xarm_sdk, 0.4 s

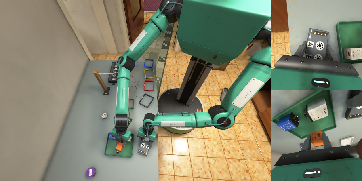R 772 -127 78, 47 16 -87, -33 95 0, 34. L 674 -8 22, 53 20 -82, 34 -94 -1, 65. Camera 759 97 922, -36 -40 -84, -63 77 -10
right.set_servo_cartesian([772.2, -126.7, 78.2, 179.8, 29.7, -161.1])
right.set_gripper_position(265)
left.set_servo_cartesian([674.2, -8.4, 22.1, -179.6, -34.5, 19.5])
left.set_gripper_position(499)

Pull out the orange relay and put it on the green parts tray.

right.set_servo_cartesian([772.2, -126.7, 78.6, 179.7, 29.8, -161.2])
right.set_gripper_position(190)
left.set_servo_cartesian([674.7, -8.2, 21.0, -179.4, -34.6, 19.4])
left.set_gripper_position(676)
